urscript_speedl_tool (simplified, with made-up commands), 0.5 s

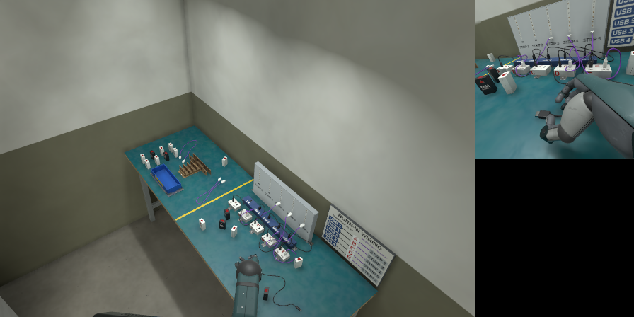R 56 1590 1027, -47 64 60, 79 0 62, 18, tips 17 23 106, 17 70 107, 6 43 74. Base. Camera 1617, 1 65 76, 100 -1 0

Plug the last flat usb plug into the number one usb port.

speedl(in_tool([-0.003, 0.017, 0.064, 0.02, 0.00, -0.02]), a=5)
rq_move(205)
set_thumb([0.000, 0.000, 0.000])
set_index([0.000, 0.000, 0.000])
set_middle([0.000, 0.000, 0.000])
set_base([0.000, 0.000, 0.000])
